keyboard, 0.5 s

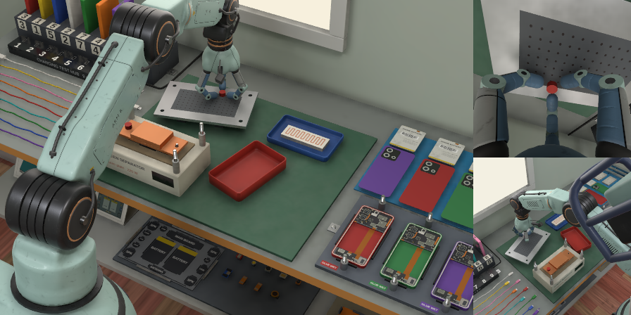R -57 1182 1569, 0 100 1, -86 0 51, 28, tips 0 -22 132, 19 11 132, -19 11 132. Base. Camera 1222, -1 66 75, 100 2 0

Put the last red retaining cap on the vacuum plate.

> a40 r69 s36 e8 thumb 0 1 0 index -1 -1 0
